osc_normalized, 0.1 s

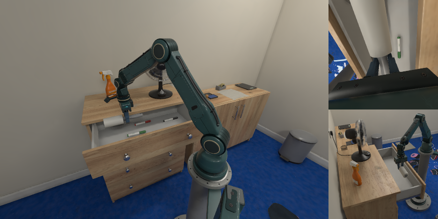R 479 -125 201, 0 0 -100, 71 -71 0, 24. Camera 51 415 624, 30 -82 -48, -94 -34 0

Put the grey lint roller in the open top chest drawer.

[0.002, 0.003, -0.147, 0.000, 0.000, 0.000, 1.00]
